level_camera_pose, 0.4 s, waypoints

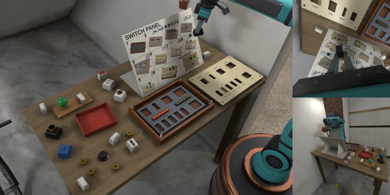R 252 632 1046, -16 99 5, -30 0 -95, 17. Base. Camera 1710, 1 72 69, 100 -2 0
R563658511484599505470500405017 B500500500

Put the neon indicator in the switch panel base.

R543668478470593519445500416009
